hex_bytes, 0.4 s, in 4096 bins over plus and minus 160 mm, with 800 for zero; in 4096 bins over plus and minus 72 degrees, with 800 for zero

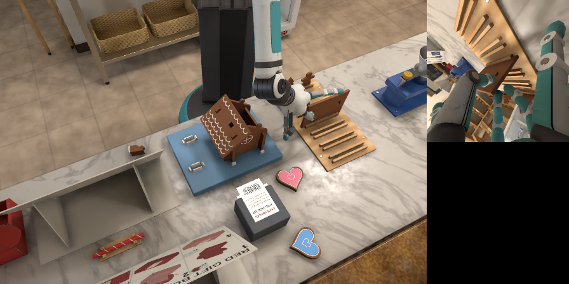R 291 815 666, 61 74 29, -42 0 91, 23, tips 0 -19 146, 109 -35 133, 12 16 147, -12 16 146, -113 -37 129. Base. Camera 927, -1 83 55, 100 2 0

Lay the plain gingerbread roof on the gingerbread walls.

8067FE86F800800800F0F80084880D8008008007C07B17FD8327BC803800800800800800800
